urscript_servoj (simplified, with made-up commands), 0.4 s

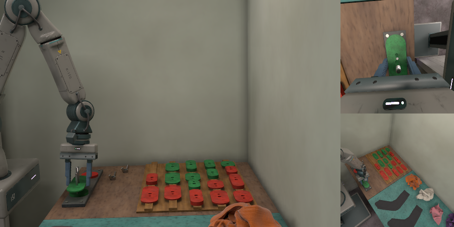R joints -3 20 11 143 -29 26 -51, 347 29 52, -6 -17 -98, -100 1 6, 51. Torso joints 497. Base. Camera 655 -1321 478, -1 99 -16, 100 0 -3
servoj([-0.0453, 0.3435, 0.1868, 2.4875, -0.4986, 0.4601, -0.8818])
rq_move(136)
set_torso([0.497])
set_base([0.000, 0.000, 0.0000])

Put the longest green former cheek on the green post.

servoj([-0.0783, 0.3976, 0.1471, 2.4917, -0.5527, 0.4042, -0.8274])
rq_move(158)
set_base([0.000, 0.000, 0.0001])
